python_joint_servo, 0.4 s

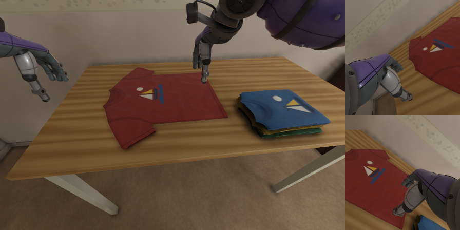R joints 141 45 -88 107 -109 82 -117, 583 -135 179, 0 0 -100, 100 1 0, 73, tips 15 5 125, 21 92 126, 4 94 125, -12 93 122. L joints 7 121 38 115 88 -57 51, 536 267 184, -1 0 -100, -100 0 1, 75, tips 15 -4 125, 21 -94 126, 4 -96 125, -12 -94 121. Torso joints 272. Base. Head -6 45. Camera 207 -9 376, 70 -7 -71, -11 -99 0
right.servo_j([2.455, 0.781, -1.530, 1.864, -1.899, 1.427, -2.045])
right.gripper.move(0.073)
right.move_thumb(0.015, 0.005, 0.125)
right.move_index(0.021, 0.092, 0.126)
right.move_middle(0.004, 0.094, 0.125)
right.move_ring(-0.012, 0.093, 0.122)
left.servo_j([0.115, 2.110, 0.667, 2.013, 1.538, -0.998, 0.893])
left.gripper.move(0.075)
left.move_thumb(0.015, -0.004, 0.125)
left.move_index(0.021, -0.094, 0.126)
left.move_middle(0.004, -0.096, 0.125)
left.move_ring(-0.012, -0.094, 0.121)
torso.move(0.272)
base.move(0.000, 0.000, 0.000)
head.move(-0.106, 0.786)

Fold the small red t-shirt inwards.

right.servo_j([2.386, 0.871, -1.566, 1.826, -1.948, 1.312, -2.145])
right.gripper.move(0.068)
right.move_index(0.021, 0.088, 0.125)
right.move_middle(0.004, 0.089, 0.125)
right.move_ring(-0.012, 0.089, 0.122)
left.servo_j([-0.072, 2.257, 0.701, 1.945, 1.441, -0.875, 1.044])
left.gripper.move(0.070)
left.move_thumb(0.014, -0.006, 0.125)
left.move_index(0.021, -0.092, 0.126)
left.move_middle(0.004, -0.091, 0.125)
left.move_ring(-0.012, -0.089, 0.121)
torso.move(0.271)
